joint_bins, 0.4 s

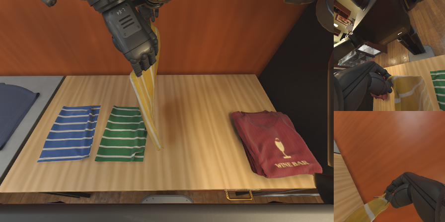R joints 125 11 -109 86 72 -53 63, 607 64 1284, 34 0 -94, 87 39 31, 0, tips 11 40 101, 18 46 105, 8 49 106, -10 41 102, -23 43 92. L joints 130 38 -99 109 141 -78 -78, 380 64 1284, 34 0 -94, 75 60 27, 0, tips 13 -45 100, 18 -48 106, 4 -33 102, -11 -38 102, -23 -39 91. Torso joints 819. Base. Head 0 54. Camera 127 1 1478, 58 0 -81, 0 -100 0

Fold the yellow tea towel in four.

128 128 128 128 128 128 128 0 128 128 128 128 128 128 128 128 128 128 128 128 128 128 128 128 128 128 128 128 128 128 0 128 128 128 128 128 128 128 128 128 128 128 128 128 128 128 128 128 128 128 128 128
